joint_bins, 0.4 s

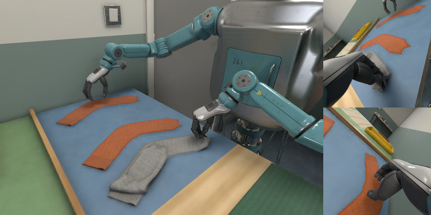R joints 35 57 -21 86 56 -57 8, 563 -457 857, 3 1 -100, 100 2 4, 44, tips 15 17 124, 21 76 125, 4 76 125. L joints 44 25 -73 130 13 -88 60, 351 0 835, -3 -8 -100, -90 43 0, 0, tips 14 -41 125, 21 -49 125, 4 -52 125. Torso joints 279. Base. Camera 775 344 1216, -52 -71 -47, -81 58 2

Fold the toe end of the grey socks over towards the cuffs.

126 135 133 113 135 128 122 117 128 128 128 128 128 128 128 128 128 128 128 128 128 128 128 128 0 128 128 128 128 128 128 128 129 128 128 128 128 128
